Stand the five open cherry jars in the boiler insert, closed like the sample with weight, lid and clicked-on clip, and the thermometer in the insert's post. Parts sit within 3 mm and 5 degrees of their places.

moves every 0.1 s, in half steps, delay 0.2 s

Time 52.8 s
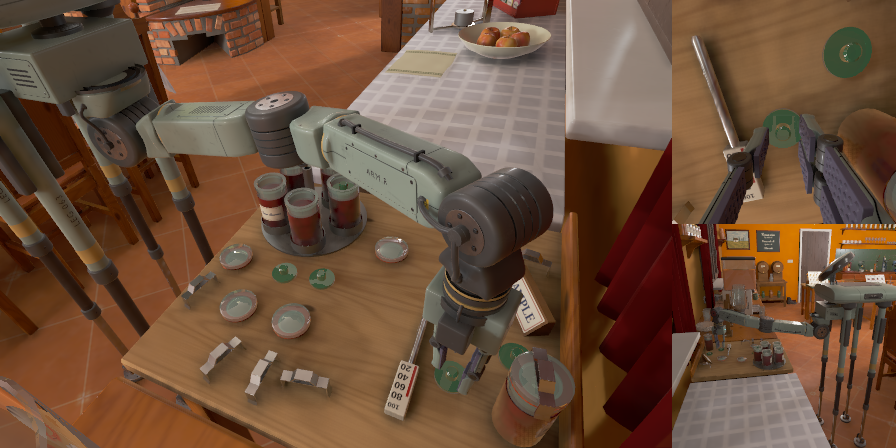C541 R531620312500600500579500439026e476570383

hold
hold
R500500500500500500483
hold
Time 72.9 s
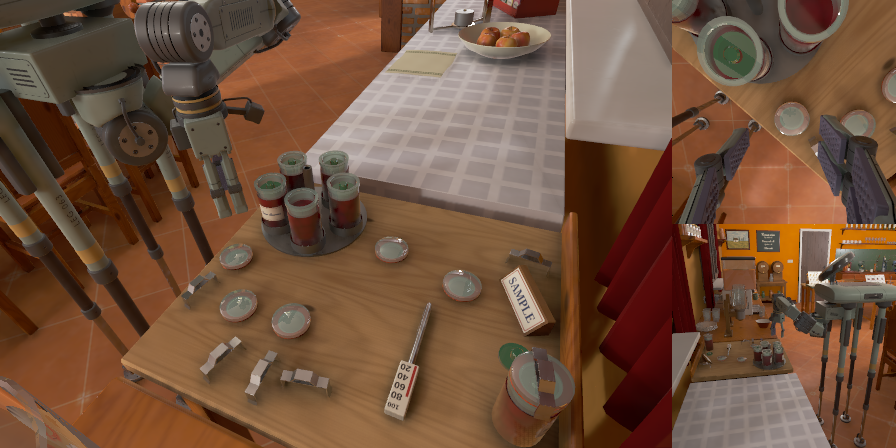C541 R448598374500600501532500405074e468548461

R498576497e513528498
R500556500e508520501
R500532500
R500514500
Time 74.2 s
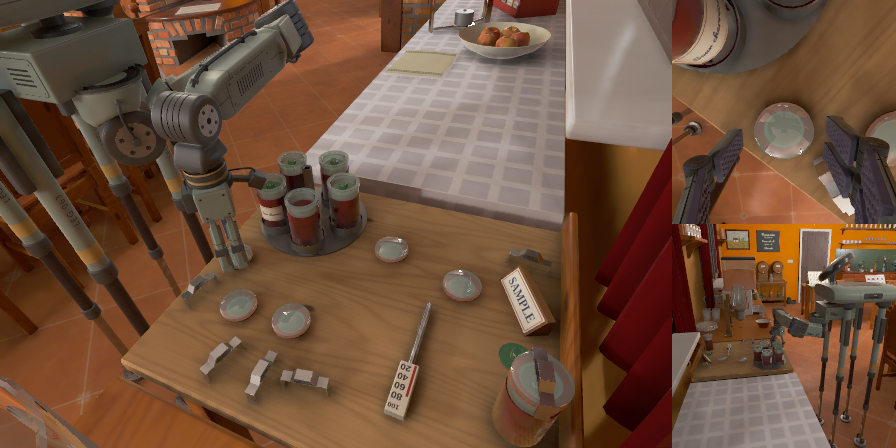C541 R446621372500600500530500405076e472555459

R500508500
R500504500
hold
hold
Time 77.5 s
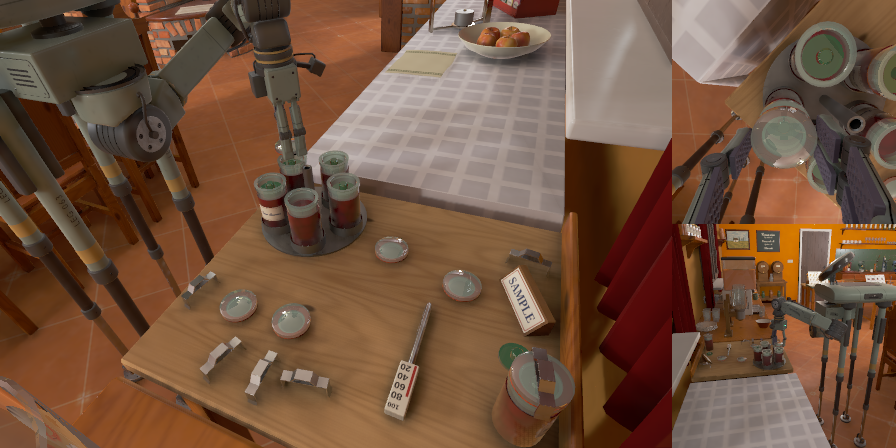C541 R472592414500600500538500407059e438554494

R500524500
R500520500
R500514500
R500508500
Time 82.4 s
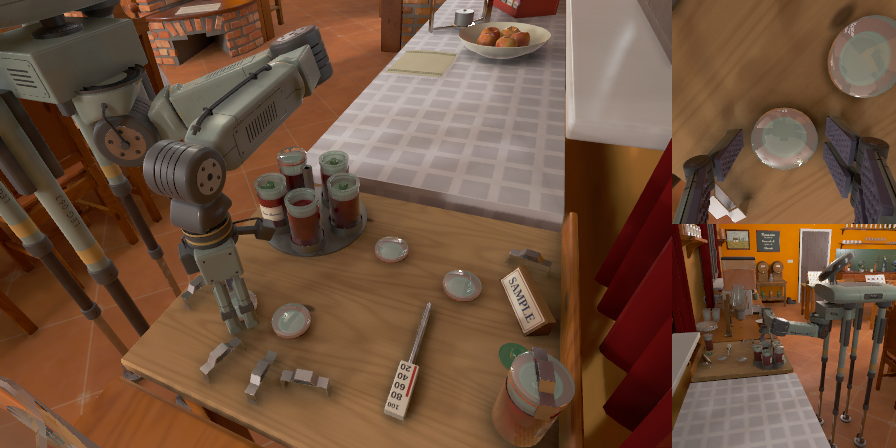C541 R453623344500600500538500407076e482560430

hold
hold
hold
hold
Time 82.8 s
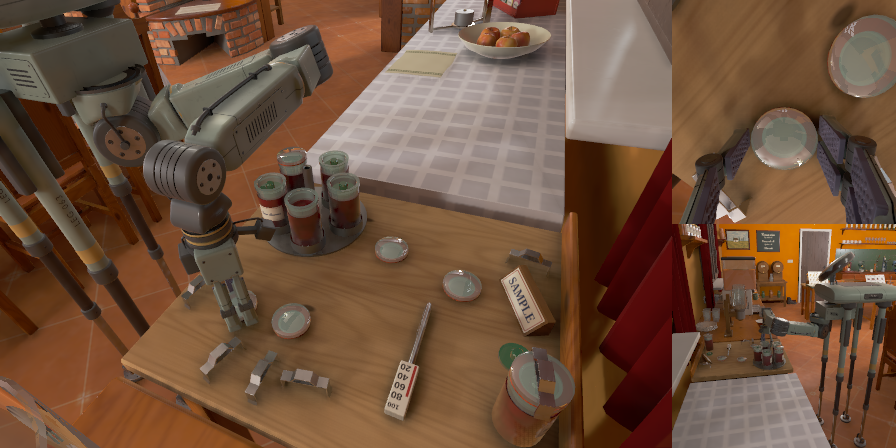C541 R453623344500600500538500407059e482560430

R500498500
R501488502
R503472505e494484509
R511448516e490474527
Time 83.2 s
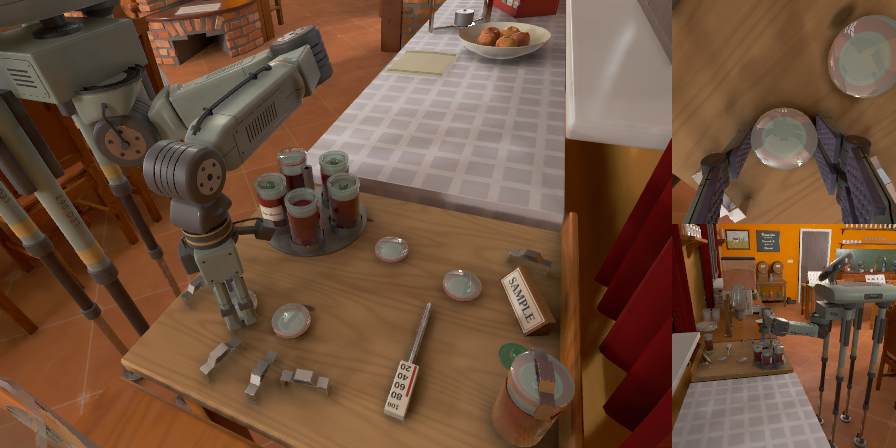C541 R453623344500600500538500407058e482559430

R520430532e485472542
R530422550e482478561
R535426561e479484571
R537430567e476488570
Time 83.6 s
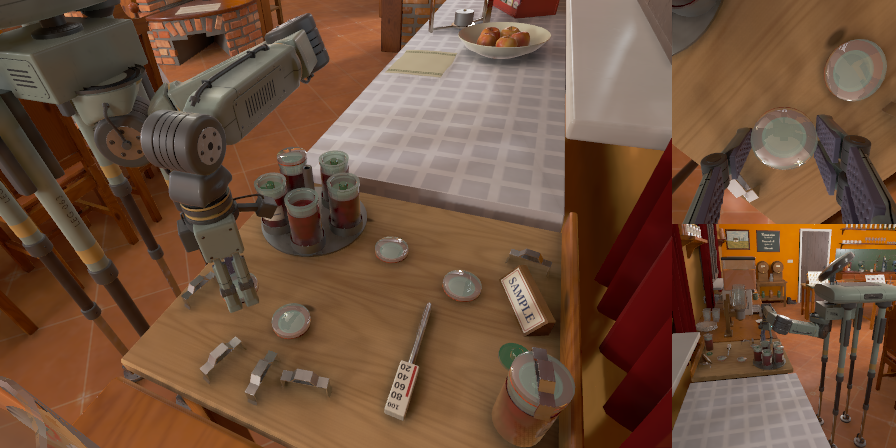C541 R456611349500600500538499407058e478554439

R539430570e474490567
R542434571e473494566
R546440573e472498561
R549454580e471508567
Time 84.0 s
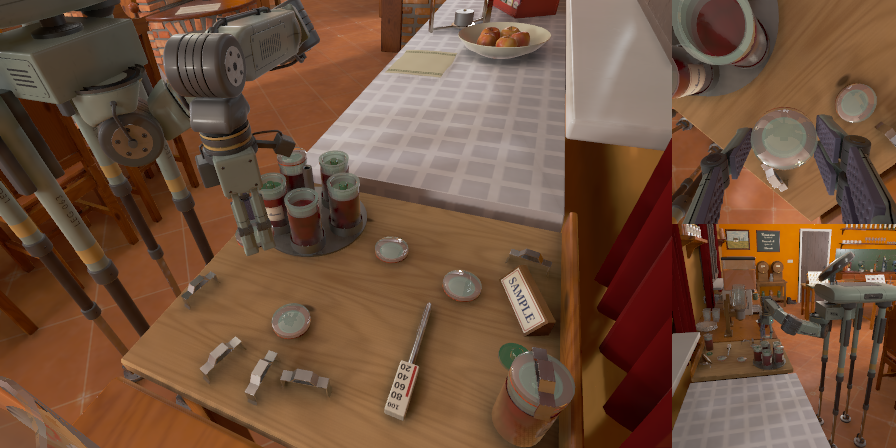C541 R464595364500600499538499407058e473552454

R551472587e468514569
R553488590e451498576
R553496590e444492573
R554500591e438486568
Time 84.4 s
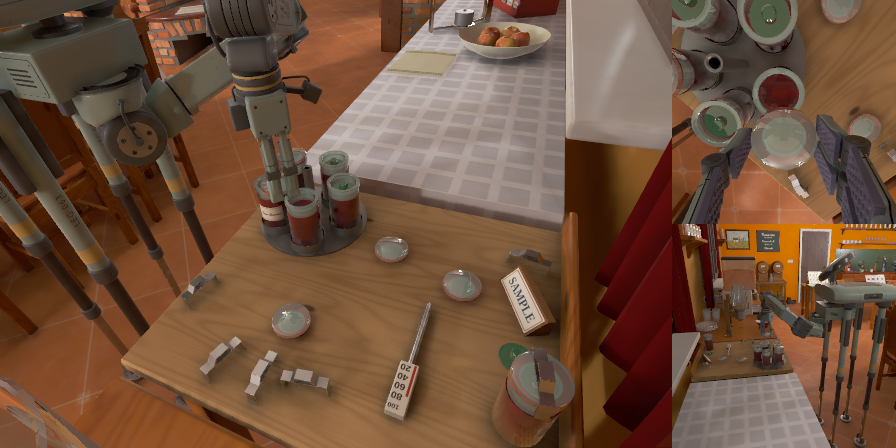C541 R474587379500600499538499407058e468554465

R555502589e448498558
R552512585e457512550
R548522579e455502544
R536524558e463496531
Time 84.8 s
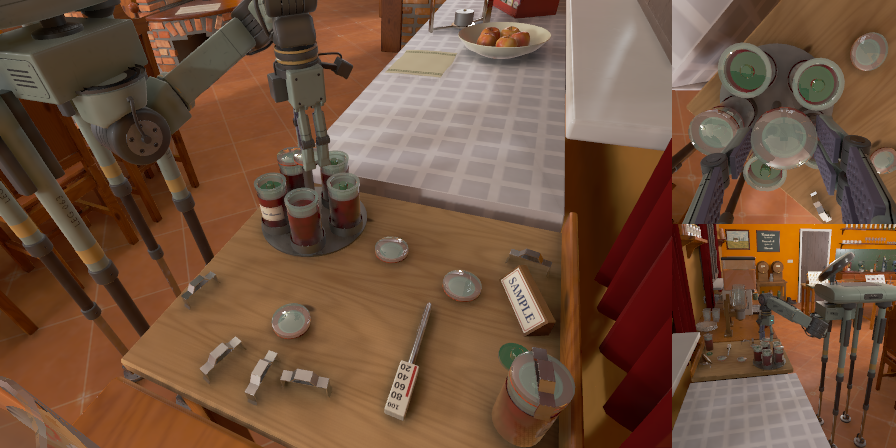C541 R486587401500600500538500407058e453554483

R521518537e479502519
R509512516
hold
hold
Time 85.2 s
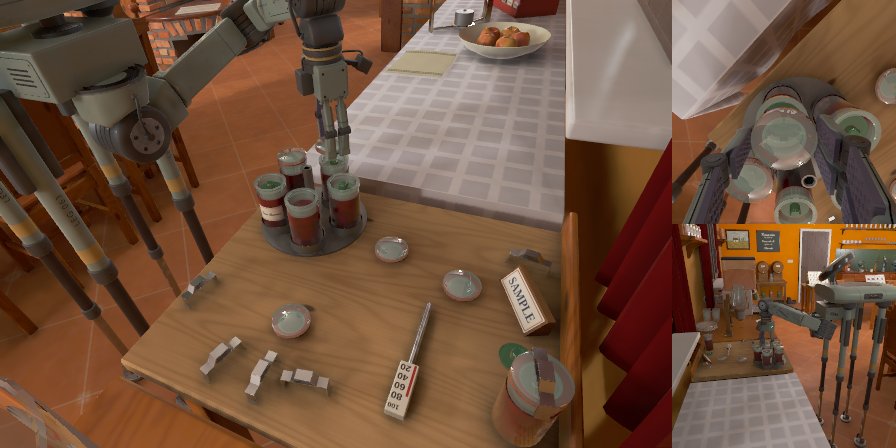C541 R493592412500600500538500407058e448554487

R500498500
R502500499
R502510499
R500518497
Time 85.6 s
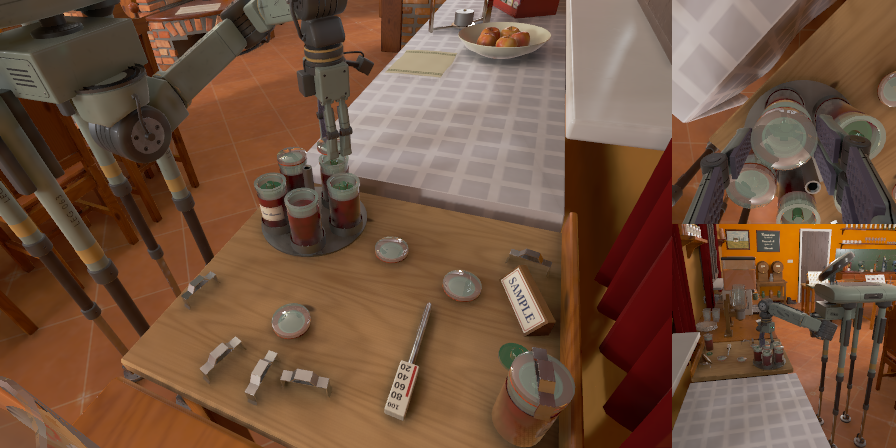C541 R493592412500600500538500407058e448554487

R500520500
R500518500
R500514500
R500510500
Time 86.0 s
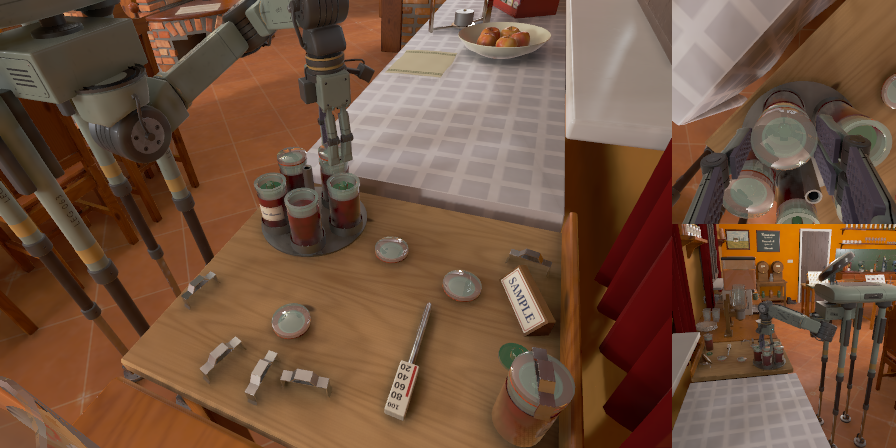C541 R493596412500600500538500407058e449557488

R500506500
R500504500500500500510
hold
hold
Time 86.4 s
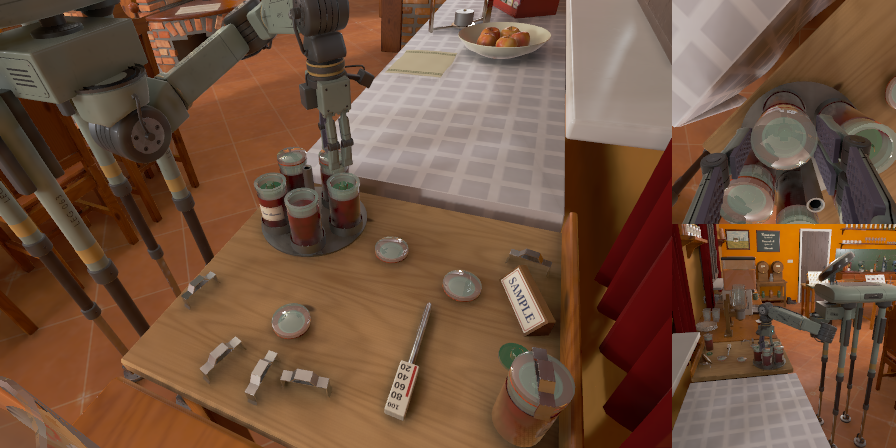C541 R493597412500600500538500407060e449558488

hold
R500498500
R500488500e496488498
R500476500e497482495
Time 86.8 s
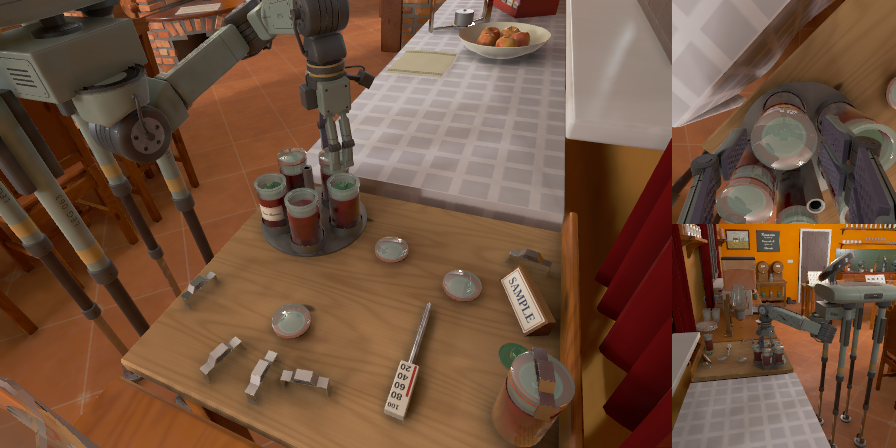C541 R493597412500600500538500407069e449558488

R502464496e500480490
R508462487500498500507e509478481
R522474462500496500500e529478465
R537488438500494500500e548480447
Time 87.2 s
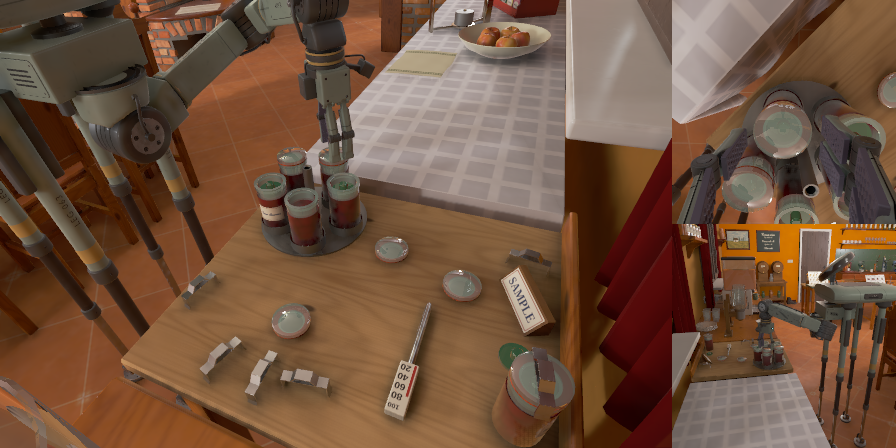C541 R494591411500600500538500408069e449553486

R549498420500492500500e558482430
R555500408500492500500e562484418
R556502405500492500500e558486413
R557506407499492498500e555492411
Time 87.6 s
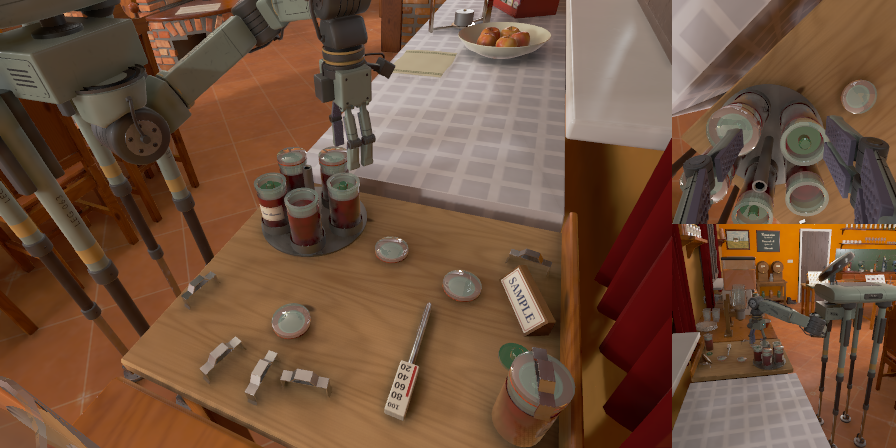C541 R502589397500600500542500409076e458550476

R555522411499492498500e549508420
R547544421499492498500e543518429
R534570444499494498500e532530455
R520590469e523540484
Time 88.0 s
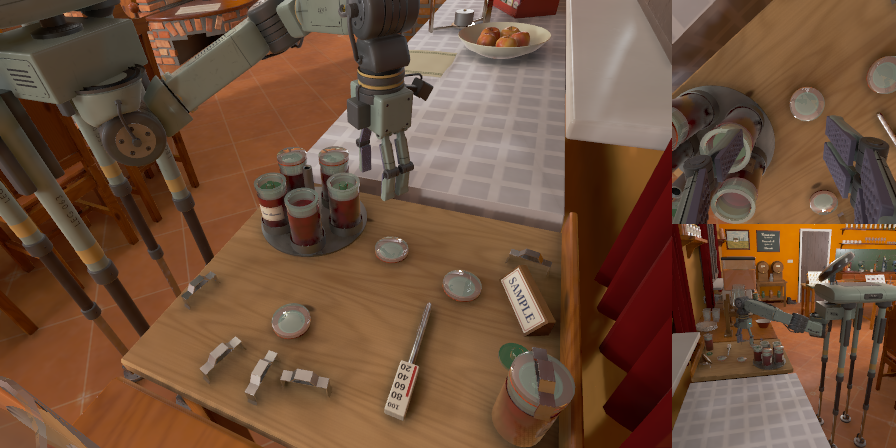C541 R515594376499600500548501412076e472550453

R509596489e515544504
R502586496e510540510
R500562500
R498538501
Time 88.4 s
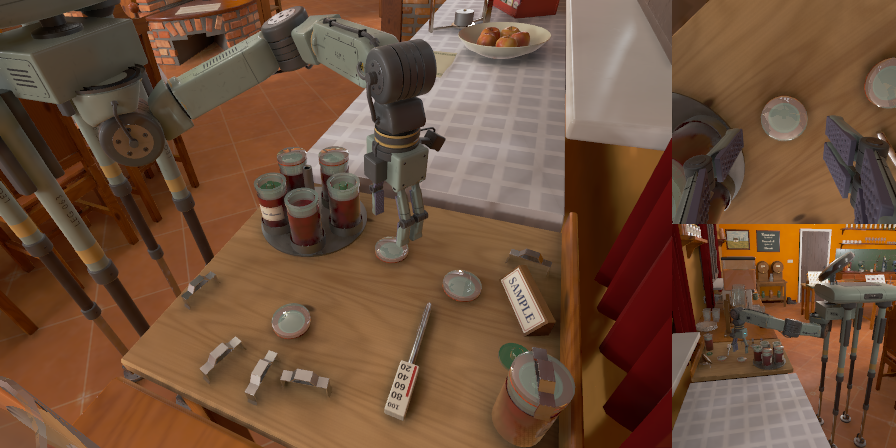C541 R518613372499600500549500413076e476558451

R500516500
R500504500
hold
hold
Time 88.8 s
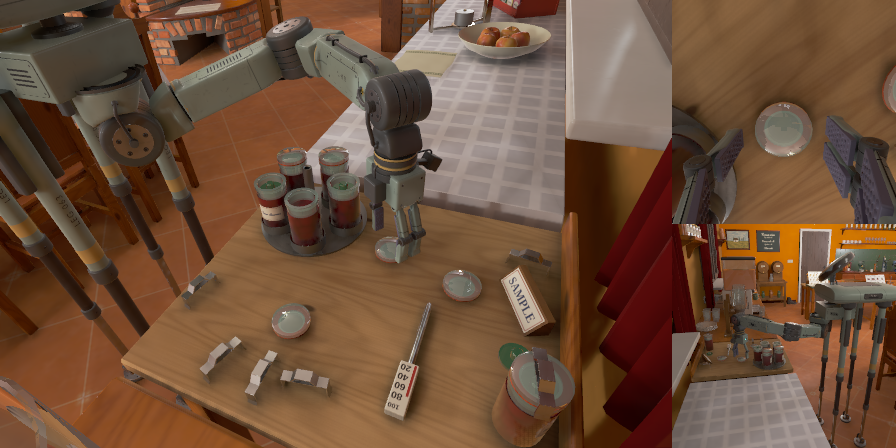C541 R518618372500600500549500413076e477561452

R500510500
R500520500
R500522500
R499518498
R499514498
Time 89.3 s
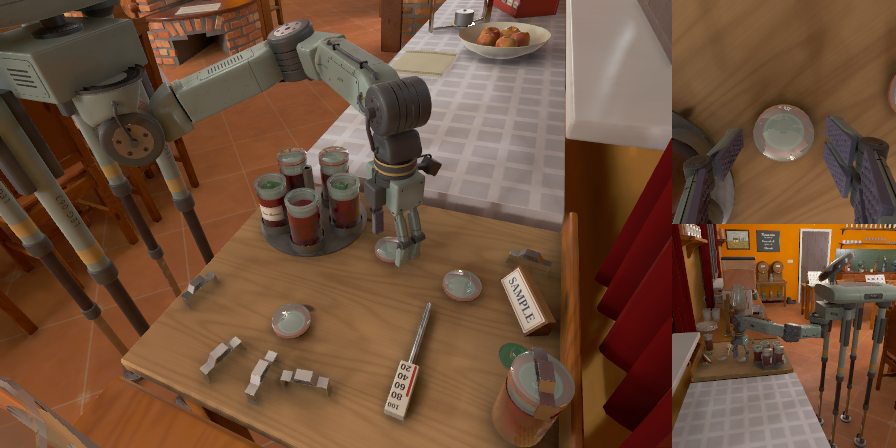C541 R518621372500600500549500413076e477563452

R500510500
hold
hold
R500500500500500500478
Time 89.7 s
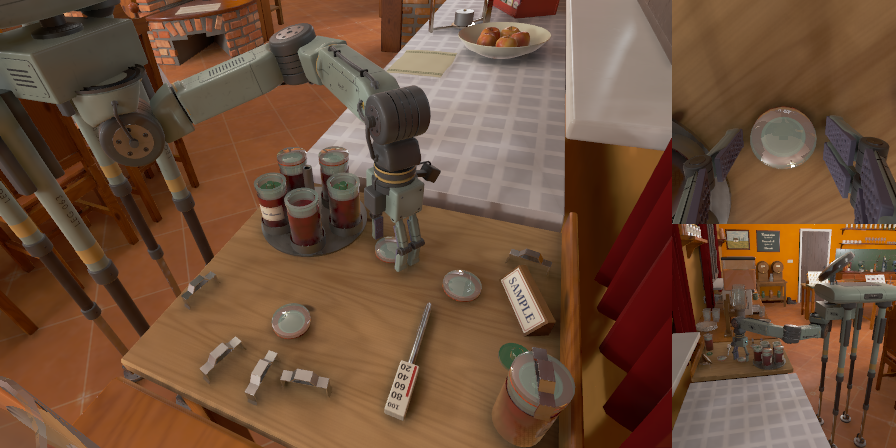C541 R518623372500600500549500413076e477564452

hold
hold
hold
hold
hold
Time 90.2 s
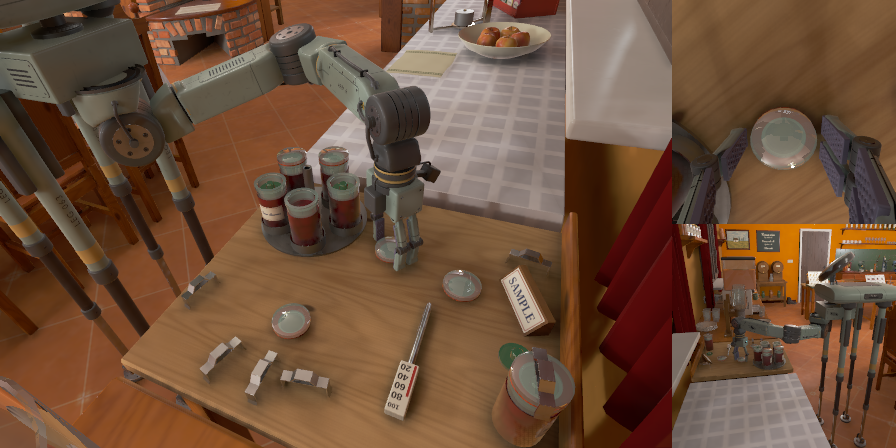C541 R518623372500600500549500413065e477564453

R500498500
R500488500
R500474500e496480498
R500450500
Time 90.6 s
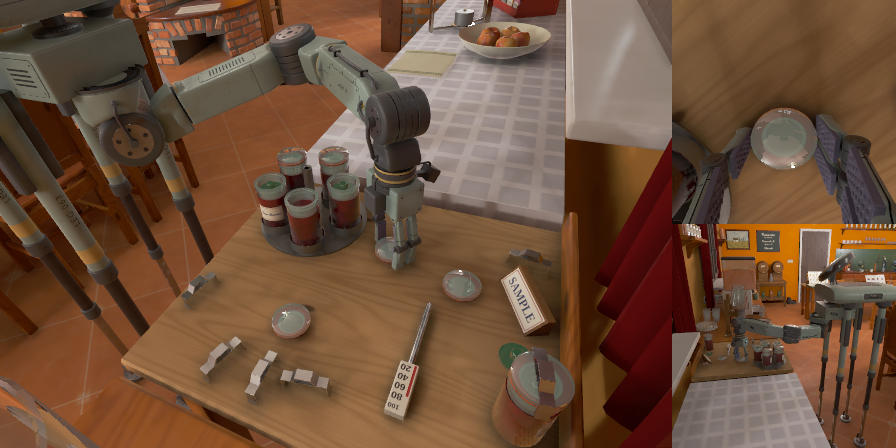C541 R518623372500600500549500413058e477564452

R500428500
R497414502500498500500e489460495
R491412509e484454499
R479412522502496499500e476454514
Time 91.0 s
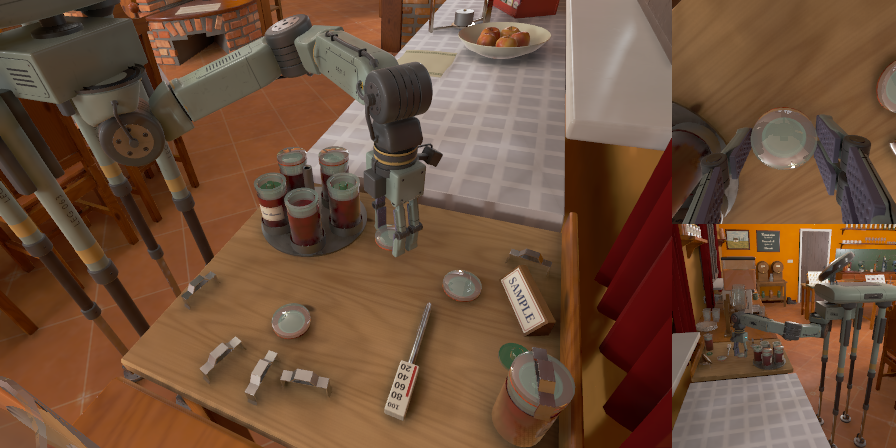C541 R518611372500600499550500413058e476557452

R464420535500494500500e470460531
R448432551501490502500e461464549
R441450559501488502500e455472558
R439480562501488502500e455488565
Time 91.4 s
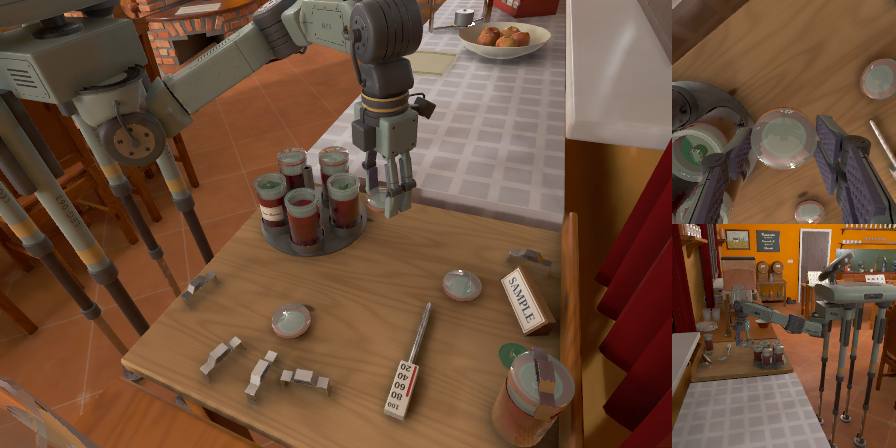C541 R512593377501600499553499415058e469548458

R442506557501490502500e459500563
R460520540500492503500e472506547
R476520524
R490510510501498502500
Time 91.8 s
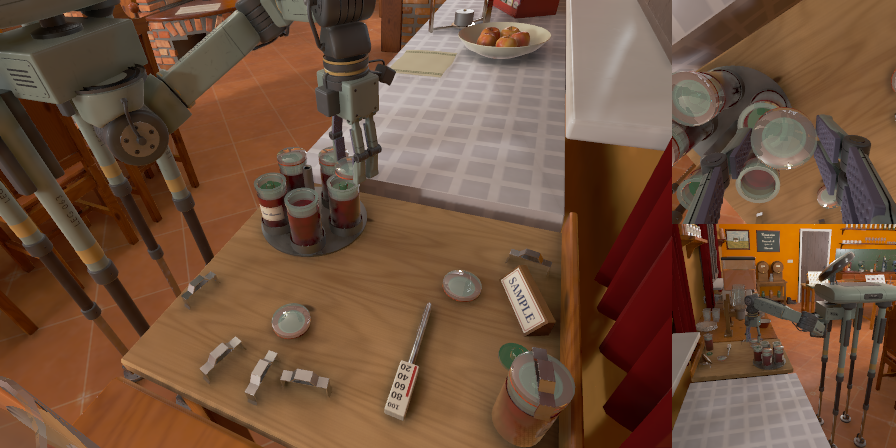C541 R499590390501600500559499420058e460546471

R497504502
hold
hold
R503510500
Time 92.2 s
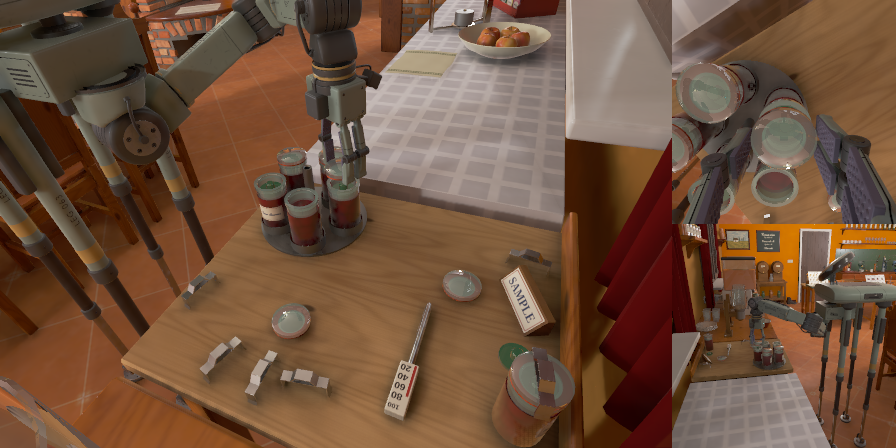C541 R497592391500600500561500420058e460547472

R503520500
R501522502
R500518500
R500514500
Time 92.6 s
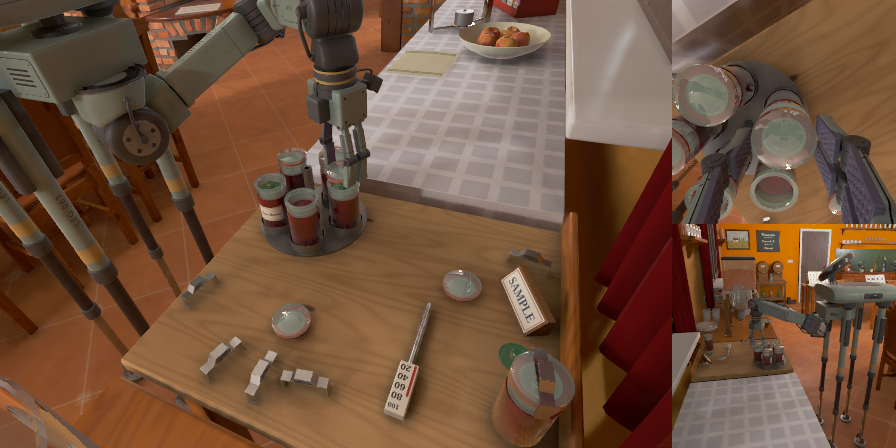C541 R498594392500600500561500421058e460549472

R500510500
R500506500
R500504500500500500510
hold
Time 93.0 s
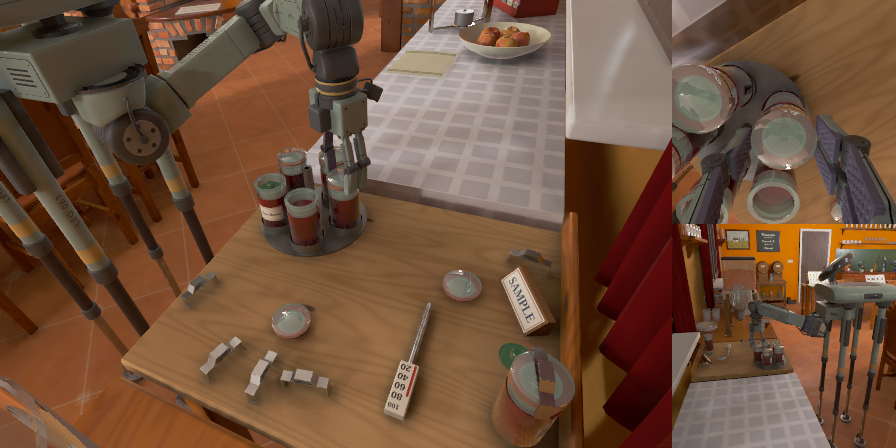C541 R498597392500600500561500420058e461550473

hold
hold
hold
R500490500e494490499
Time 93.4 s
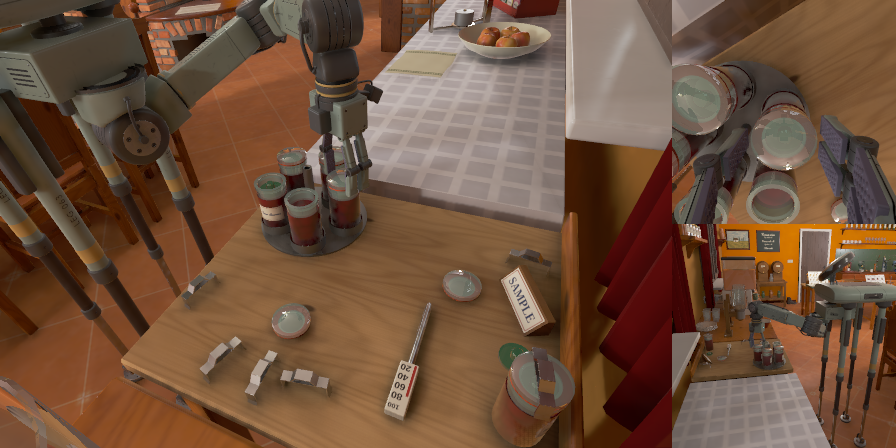C541 R498598392500600500561500420069e461550473

R502476499e494482495
R512456489
R526446474500500500507
R547454455
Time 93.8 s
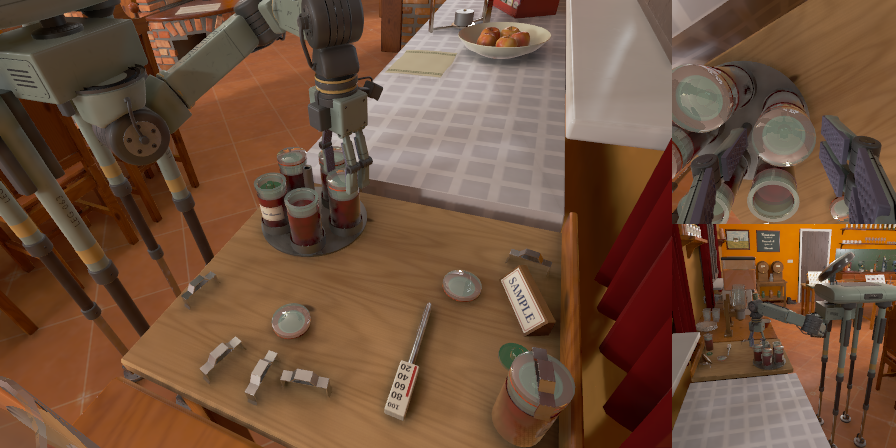C541 R498594391500600500561500421069e460547471

R562474442e537486428
R573496434e541494420
R573512434e543508421
R571532433e542522424
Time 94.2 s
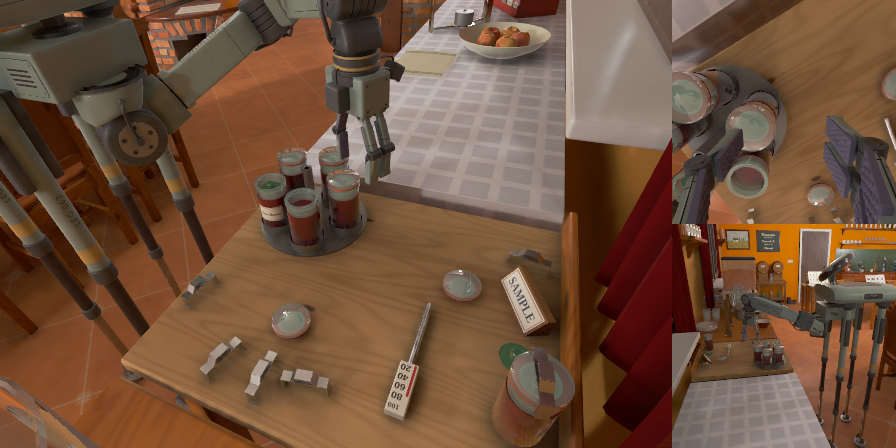C541 R509586381499600500561500420076e468545456

R567550439e537530430
R562564442e535536434
R559570444e531540439
R558572447e529542436
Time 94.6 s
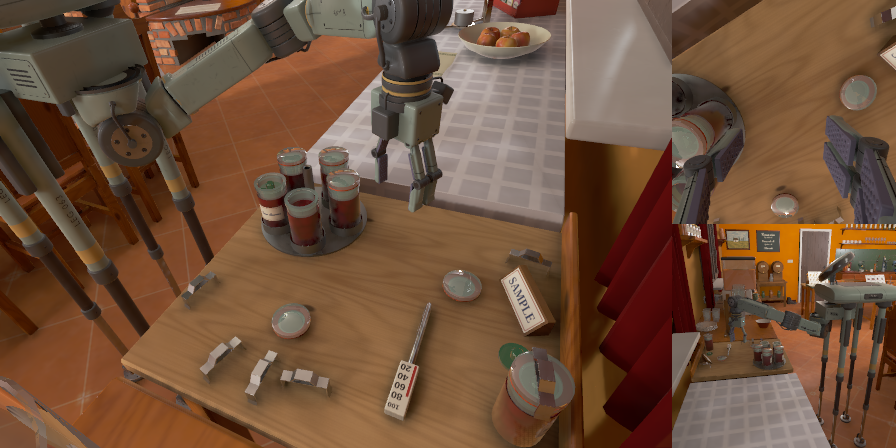C541 R524593368499600500561501421076e477551440

R558570447e521542436
R558570447e519544430
R553568451e516542428
R540552462
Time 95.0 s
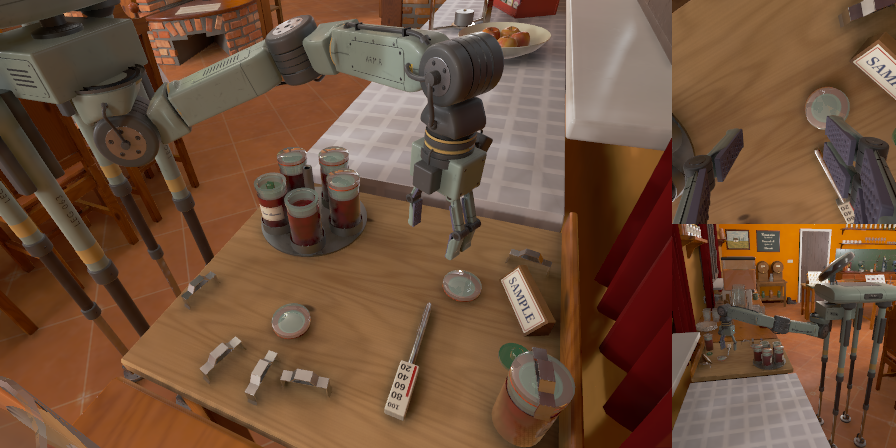C541 R536608356499600500561501421076e482560425

R527534476
R515516490
hold
hold
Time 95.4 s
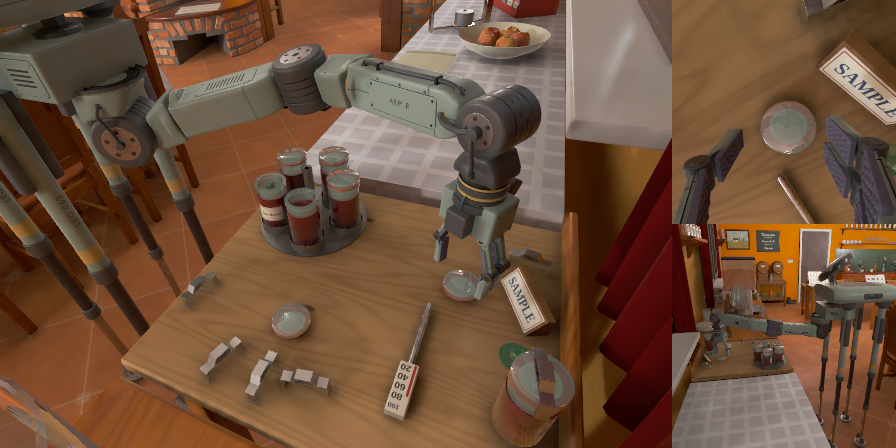C541 R543617350499600500561501421076e483565416

hold
R499510498
R498520497
R499522498
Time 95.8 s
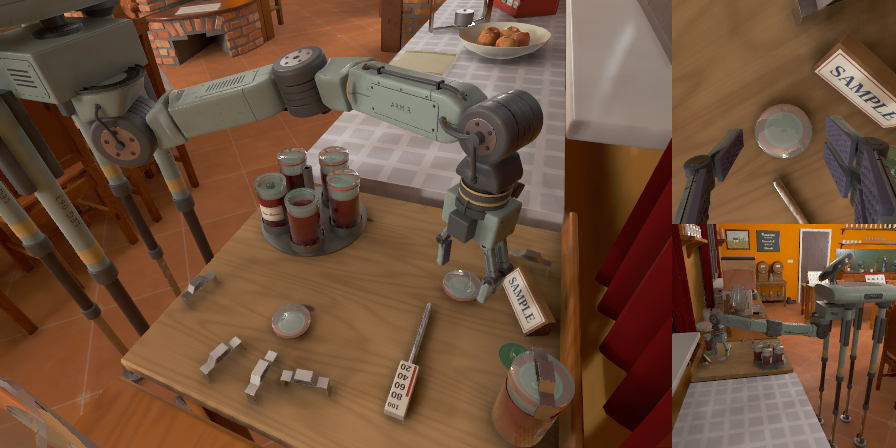C541 R544618349500600500561500421076e484565416

R500518500
R500514500
R500510500
hold
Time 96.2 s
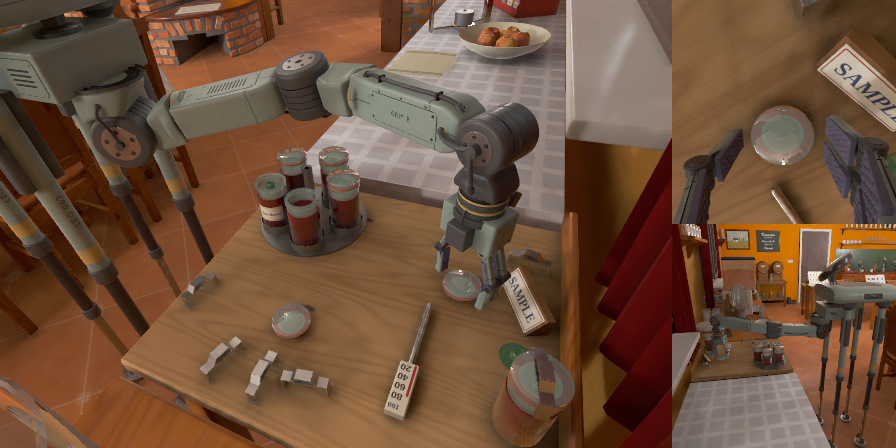C541 R544622349500600500561500421076e484567417

hold
R498500501500500500478
hold
R500500500
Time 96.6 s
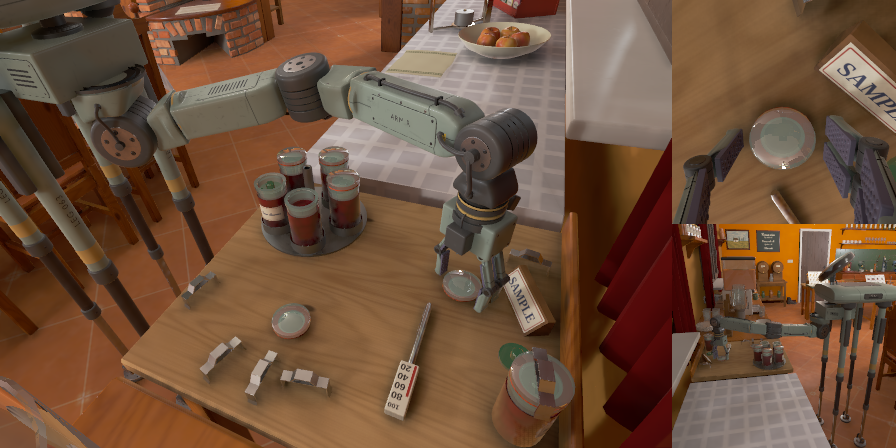C541 R544623349500600500561500421076e484568417

hold
hold
hold
hold
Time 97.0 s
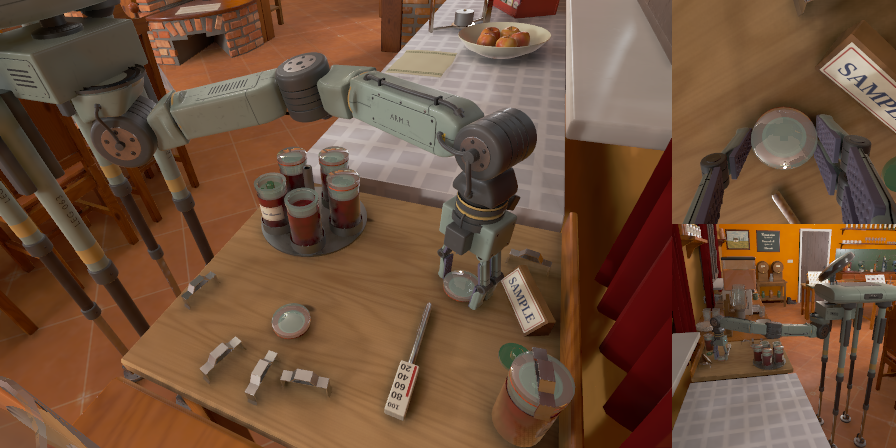C541 R544623349500600500561500421059e484568417

R500488500
R497472502
R481448511e492466523
R463428521e489450540
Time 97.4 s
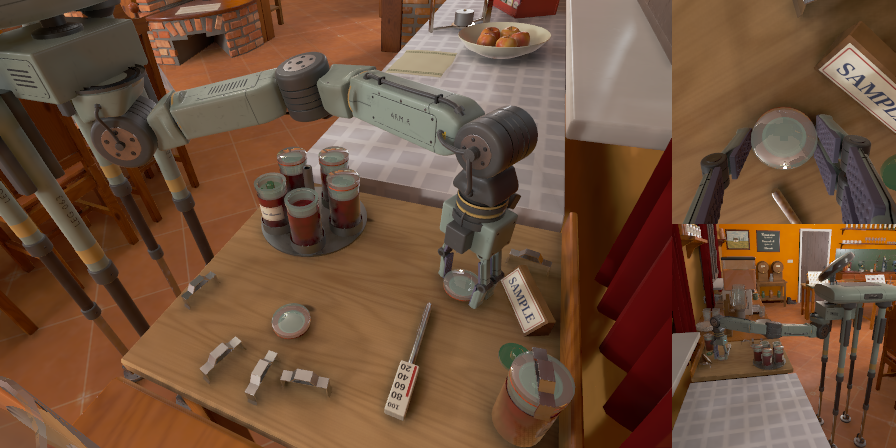C541 R543621349500600500561500421058e484567417

R449420531500498500500
R438424536500496503500
R429426542500496503500
R429428542e474454564
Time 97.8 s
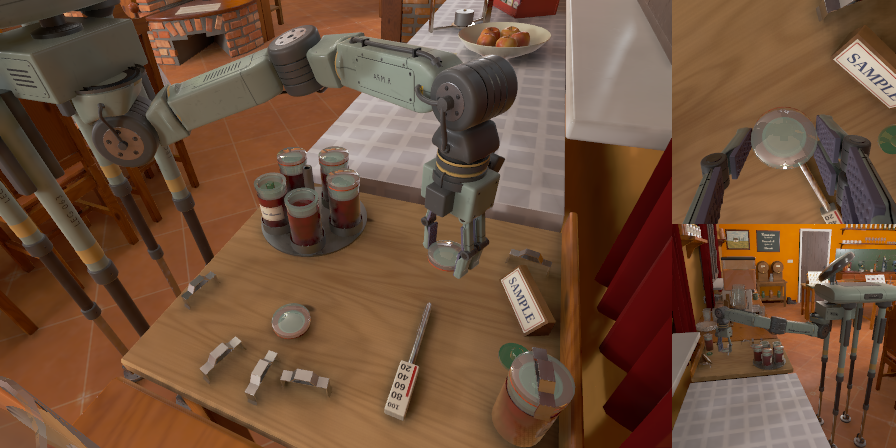C541 R533605355501600500562499421058e481556428

R423436544501496502500e470454565
R420446546e468462566
R412466552500496503500e466472573
R410482553500494503500e462480575
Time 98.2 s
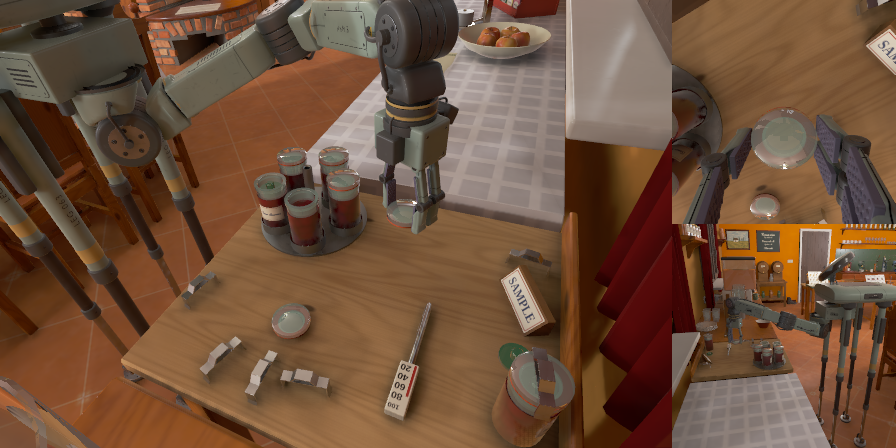C541 R517591365501600500564499423058e475547443

R406494554e470504575
R404498555501496502500e476522573
R405500557500496503500e472518571
R407500555501494504500e461504566
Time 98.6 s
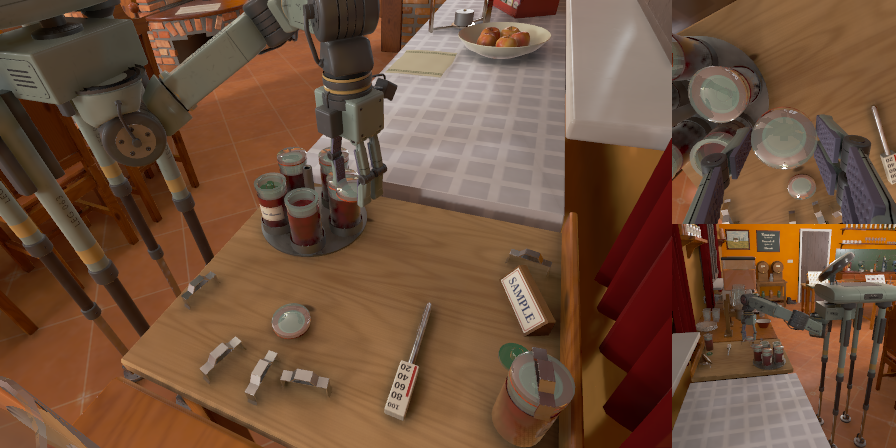C541 R497589376502600500566499425058e468547460

R404500555e455500565
R406502554501496502500e453502562
R411506550500496503500e455508558
R422510545500496503500e458510549
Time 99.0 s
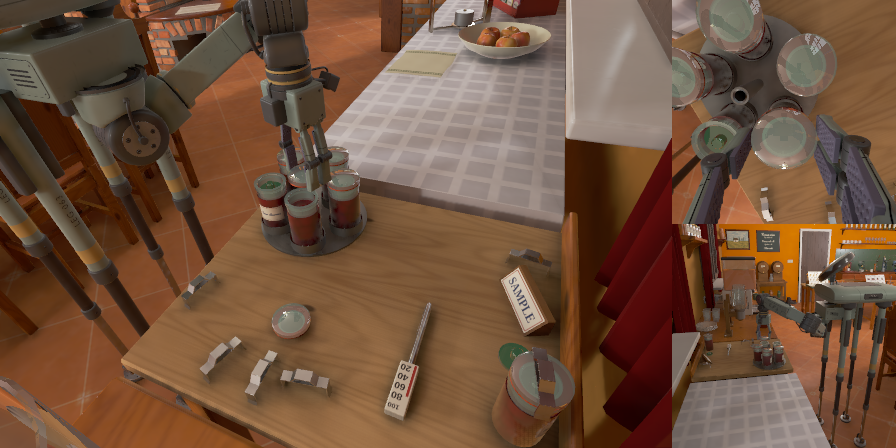C541 R479589386501600500568499427058e461547471

R442512533e468508535
R467508519501498502500
R484504509
hold
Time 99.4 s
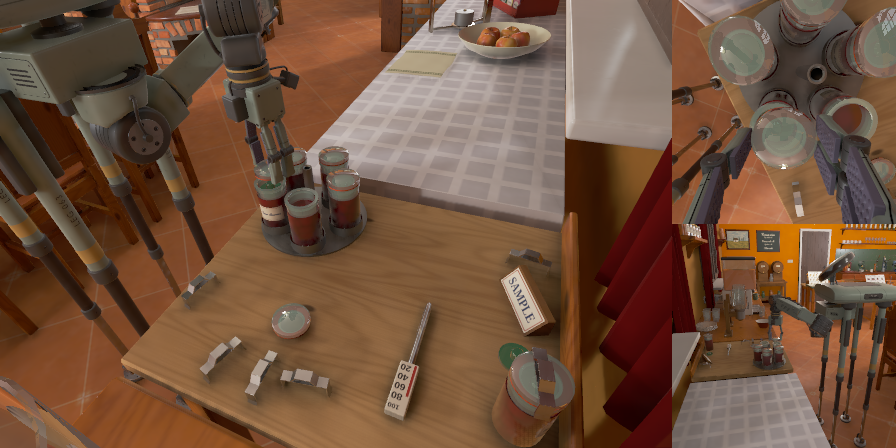C541 R464592395501600500570499429058e451549482

R500500500
hold
R500502500
R500510500
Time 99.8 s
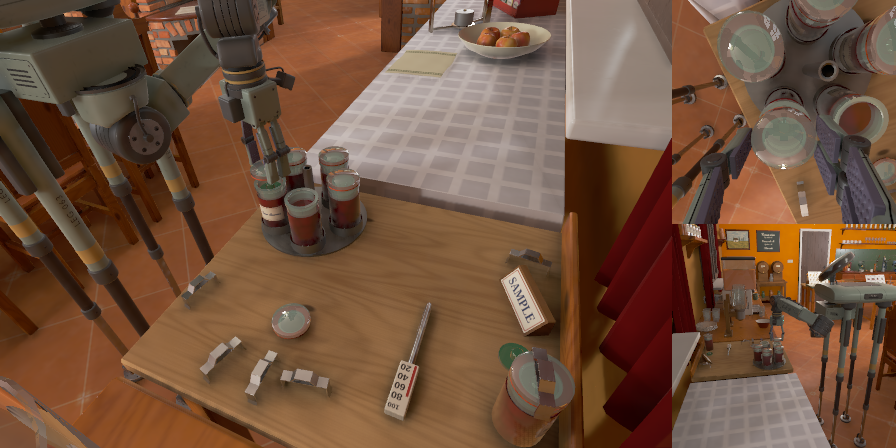C541 R464592395500600500570500429058e451549483

R501518502
R501520502
R500518500
R500514500
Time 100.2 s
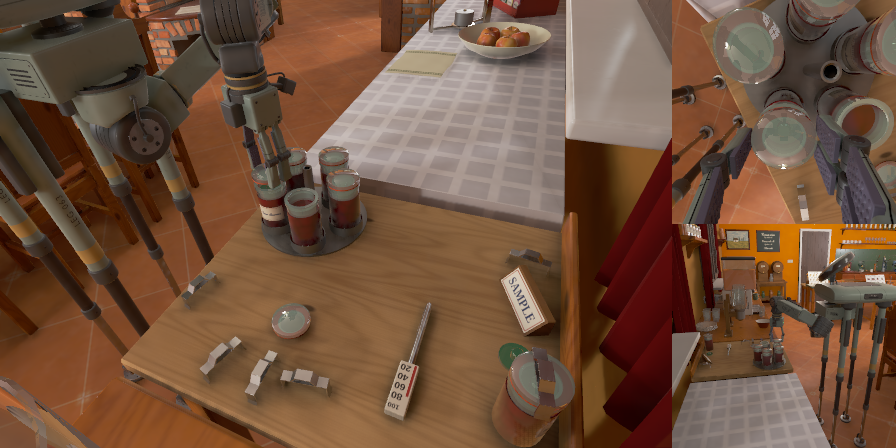C541 R464595395500600500570500429058e451551483

R500510500
R500506500
R500504500498500501510
hold
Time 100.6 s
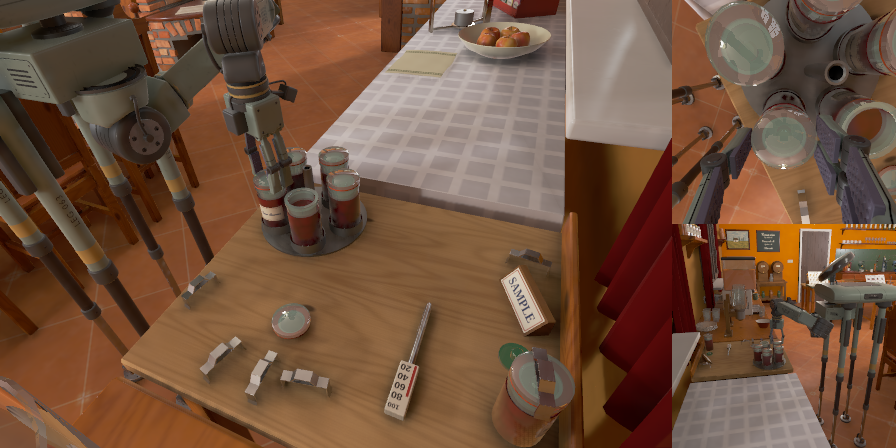C541 R464597395500600500570500429058e452552483

R500502500500500500500
hold
R499498498
R500488500
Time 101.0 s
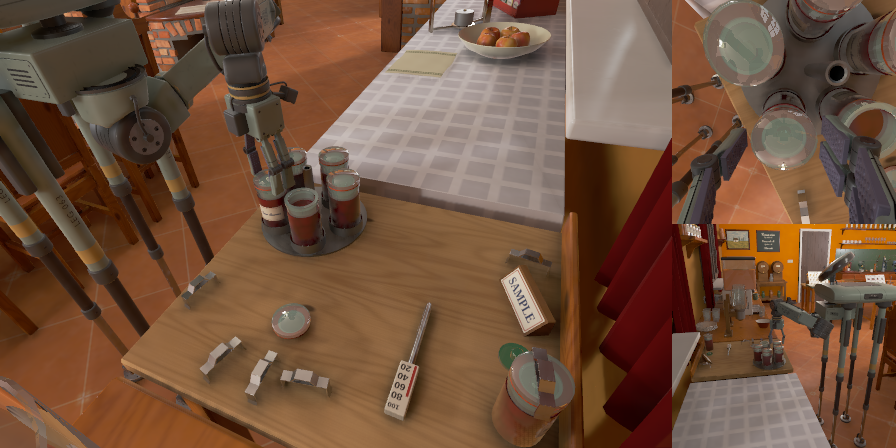C541 R464598395500600500570500429069e452553484

R499474498e495484496
R497452485e500468483
R497436468500498500467e509456467
R491440442e526452443
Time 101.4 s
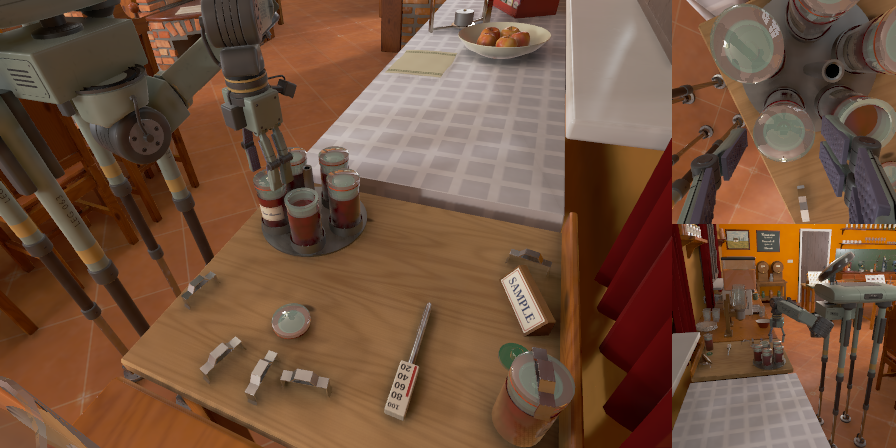C541 R463592394500600500570500429069e451549482

R488456420500496500500e553472422
R485478405500496500500e572494403
R485494398500496500500e569500396
R484500394500496500500e561502392
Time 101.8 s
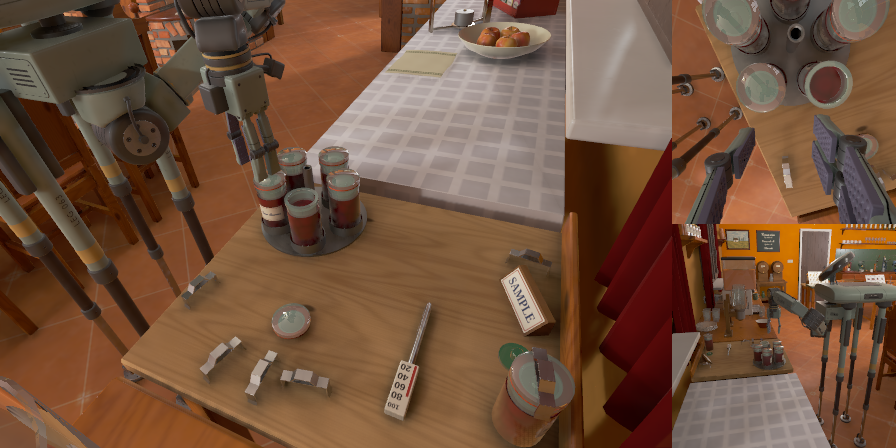C541 R462582381500600500572500430050e457543471

R484506397500496500500e550504394
R483522399498496501500e539506399
R485538405497496500500e540526404
R487554412497496500500e535534407
